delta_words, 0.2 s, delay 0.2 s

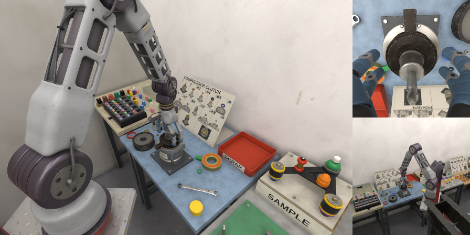R -64 558 678, 0 100 1, -60 -1 80, 102, tips 18 -59 146, 18 59 147, -18 58 147, -18 -58 146. Base. Camera 709, -3 56 83, 100 6 0

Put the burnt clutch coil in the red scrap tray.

R down 18 close 9t500506500i500496500m500495500r500505500
